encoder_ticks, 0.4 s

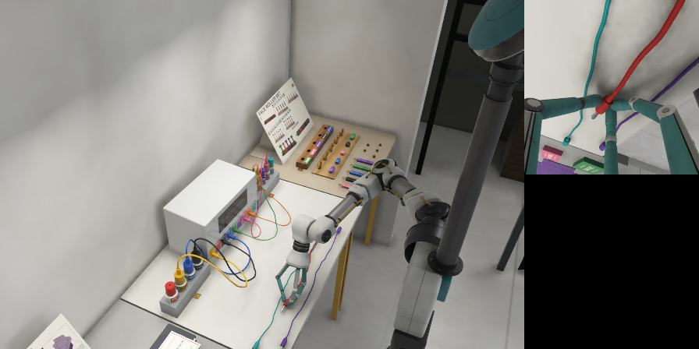R joints 66 56 -93 125 79 -53 -110, 428 -66 871, -4 49 -87, -100 4 7, 5, tips 0 -20 198, 3 2 199, -4 1 199. Torso joints 430. Base. Camera 20 981 2341, 35 -70 -62, -90 -44 0
2800,2685,993,3476,2946,1446,796,5,0,-20,198,3,2,199,-4,1,199,430,0,0,2048

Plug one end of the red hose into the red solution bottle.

2903,2660,1010,3575,2900,1291,817,27,0,-1,192,-26,-15,183,25,-15,183,430,0,0,2048
